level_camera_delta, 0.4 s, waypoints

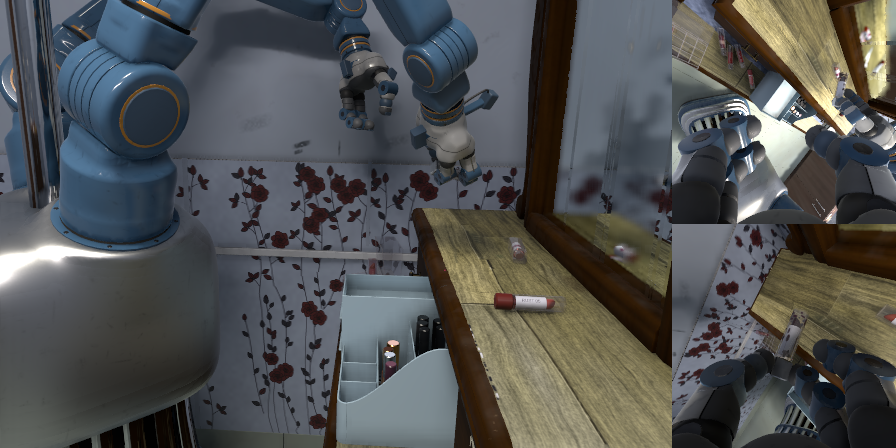R 173 120 877, 20 70 68, 41 57 -71, 23, tips 0 -20 118, 15 36 117, -16 14 120. L 69 57 1057, 24 85 -46, 60 -51 -62, 39, tips 0 32 116, 15 -30 117, -15 -30 117. Camera 473, 0 25 97, 100 -2 0

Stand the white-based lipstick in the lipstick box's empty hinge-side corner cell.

R430500560531459488485t500502499i500500500m501496498 L515530475499502500501t500501500i500500500m500500500
